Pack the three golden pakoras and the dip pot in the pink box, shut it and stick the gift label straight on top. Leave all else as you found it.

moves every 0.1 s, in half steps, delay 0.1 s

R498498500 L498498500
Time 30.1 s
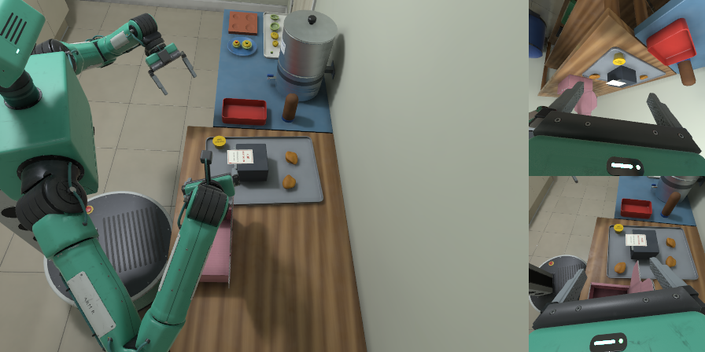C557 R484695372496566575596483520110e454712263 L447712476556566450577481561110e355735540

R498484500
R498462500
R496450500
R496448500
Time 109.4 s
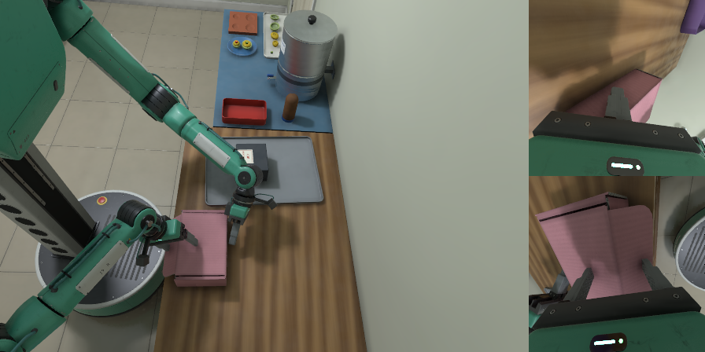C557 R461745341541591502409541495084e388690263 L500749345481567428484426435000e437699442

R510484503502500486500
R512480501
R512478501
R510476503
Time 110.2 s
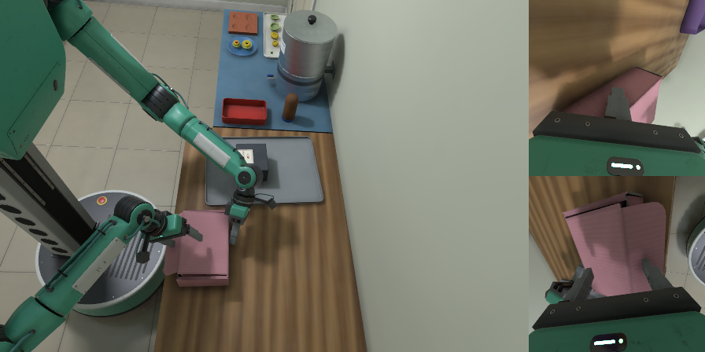C557 R466737341547588503412547496084e389689262 L501748345482567428484426435000e437699441

R508478503500500504500
R510478501499500506500
R512478501499500506500
R512478501500500504500
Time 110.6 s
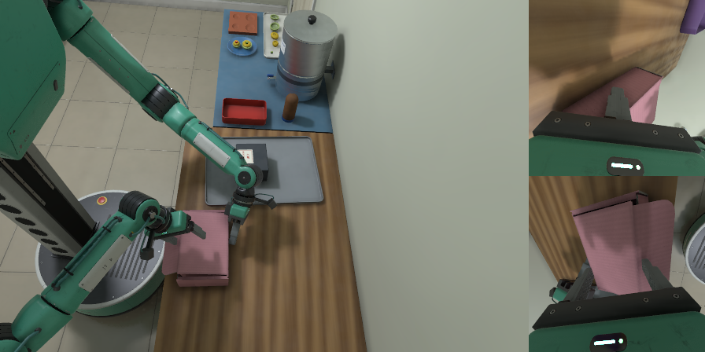C557 R469732341543590502410543496084e393688263 L500748345482567428484426435000e437699442

R510480503500500504500
R504488502
hold
hold
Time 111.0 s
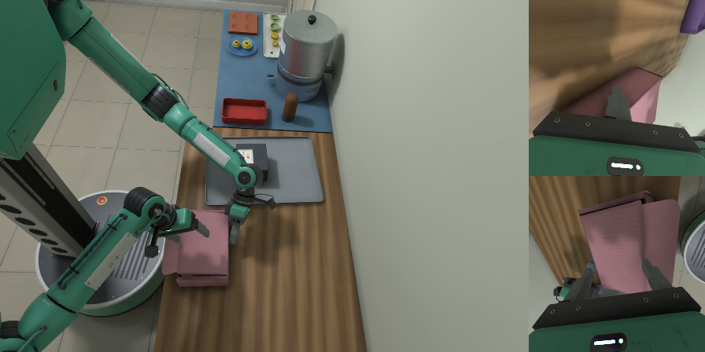C557 R471729341541591502409541496084e397687264 L500748345481567428484426435000e437699442

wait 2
R500500502
L496496502
hold
R500500504
hold
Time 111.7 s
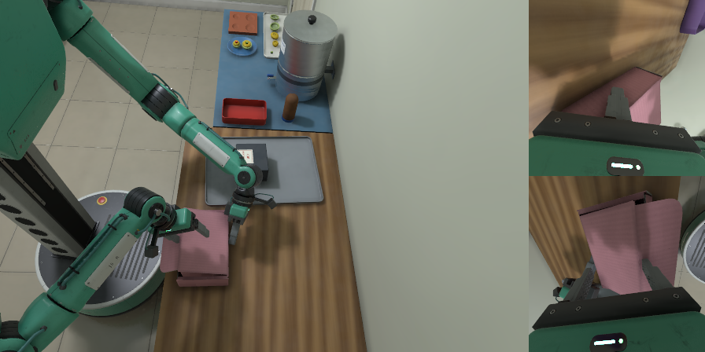C557 R471729341541591502409541496085e397687264 L500748345482567428484426435000e437699442

R498496502
R498476502
R494456499502502500493 L498498502
R488448484511504509500
R482452468522508519500
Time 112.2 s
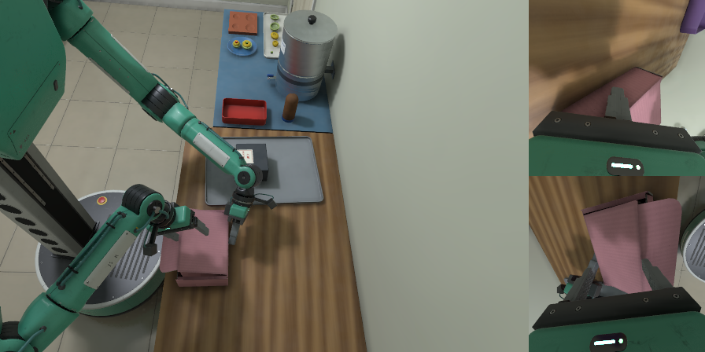C557 R470725341540591503409541497084e398686263 L500748345481567428484426435000e437699442

R478476447531512528493
R478500435540514533500
R478510431544514536493
R476510433544514536500
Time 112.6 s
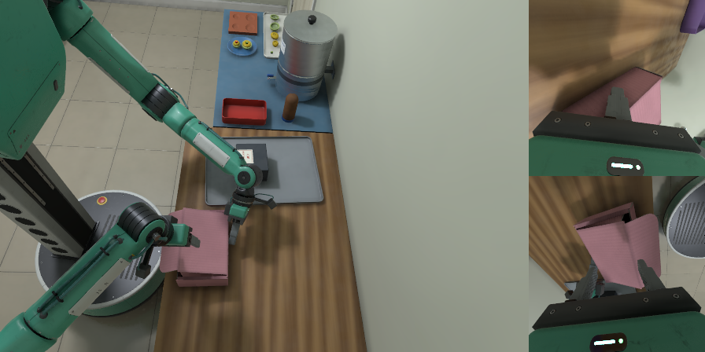C557 R466720330523595521403521512070e389678253 L500748345481567428484426435000e437699442

R477510439544516538493
R478512445544516538500
R478516453544516536493
R476518463544516536500
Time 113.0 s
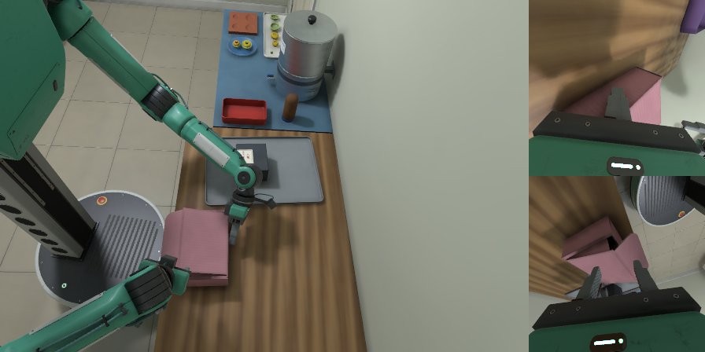C557 R461723316501586551404486525056e379672245 L500748345481567428484426435000e437699442

R477518477542516535493
R479516487542514535500
R480518496544514538493
R482522502544516538500
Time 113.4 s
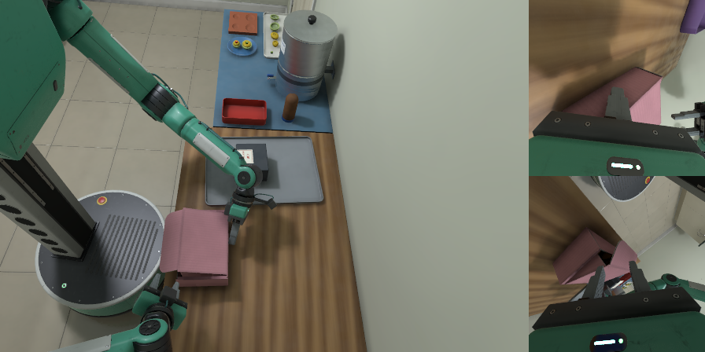C557 R457727309488563577416453526042e374675246 L500748345481567428484426435000e437699442

R483524506544516536493
R487526506544514536500
R489532507542514535500
R493534507538514533500
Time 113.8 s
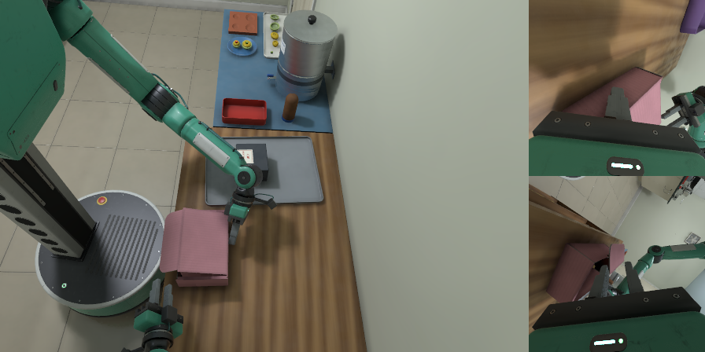C557 R454732310485529595436424513028e374685254 L500748345481567428484426435000e437699442

R495528505529510526500
R498520504520506517500
R498508502509504507497
hold
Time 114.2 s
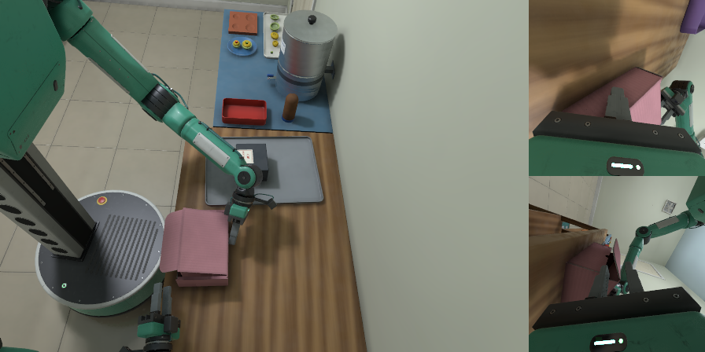C557 R453739310490503599454411498028e377693262 L500748345481567428484426435000e437699442

R498498502
hold
hold
hold
hold
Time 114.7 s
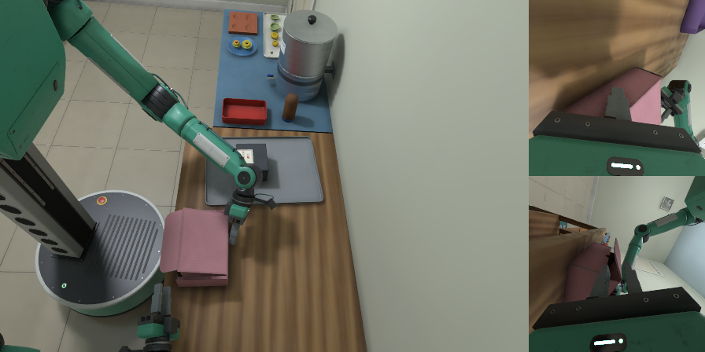C557 R453739310490503600454411498025e376693262 L500748345481567428484426435000e437699442

hold
R500496502
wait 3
R494498515500500498497
R492498529501498494500
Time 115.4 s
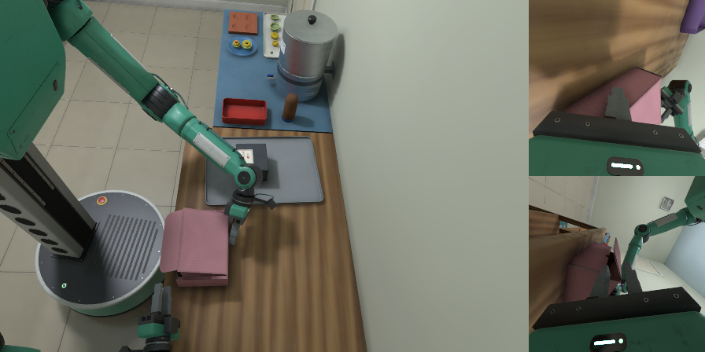C557 R453739310490503600454411498025e377693262 L500748345481567428484426435000e437699442

R491498537501498494500
R493498537500500496500
R494500534500500498500
R494500532
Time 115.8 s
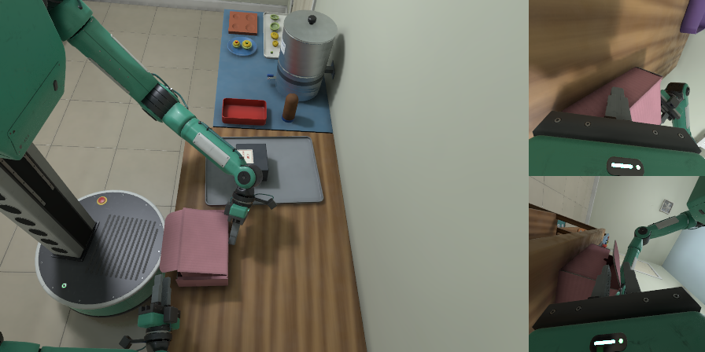C557 R452739317490502599451413497022e375695264 L500748345481567428484426435000e437699442

R496498530
R497498528
hold
R497498506
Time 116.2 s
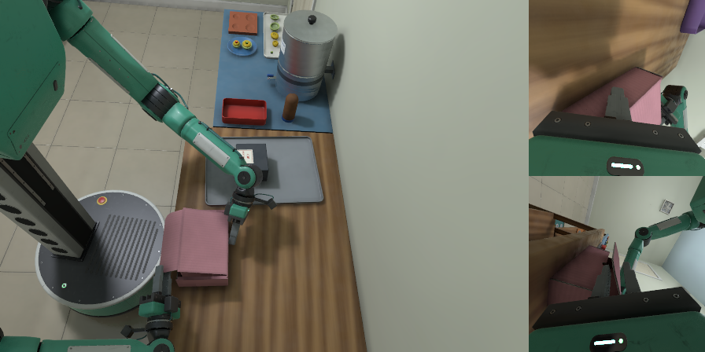C557 R451739323490502599451413497022e374696265 L500748345481567428484426435000e437699442

R498498502500500500492
hold
hold
R498498502498500498494
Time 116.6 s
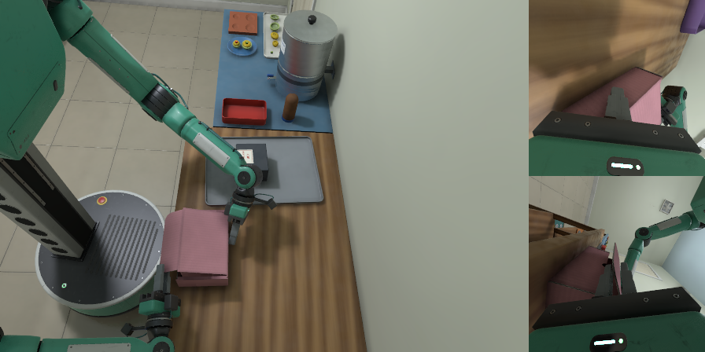C557 R451739324490502599451413497014e373697265 L500748345481567428484426435000e437699442

hold
R498498502500500500497
hold
hold
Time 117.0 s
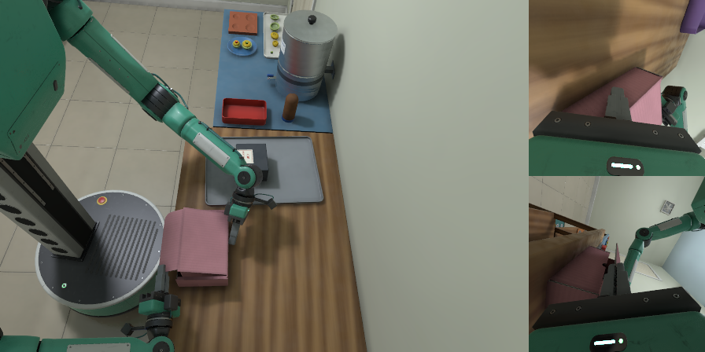C557 R451739324490503599450413497003e373697265 L500748345481567428484426435000e437699442

hold
R500498502500500500497
hold
hold
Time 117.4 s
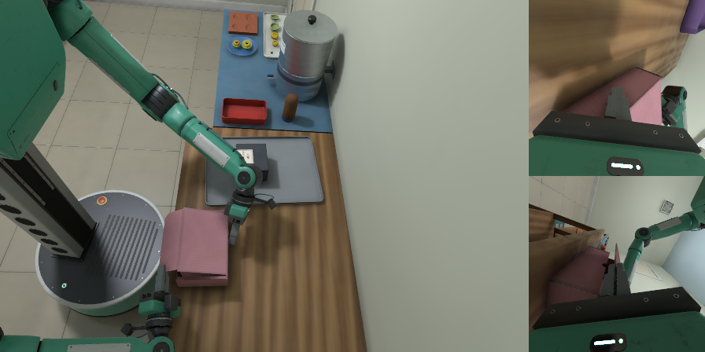C557 R451739324489502599451413497002e374697265 L500748345481567428484426435000e437699442

R504480502
R512462503e508486487
R516456504
R520454502500500498500
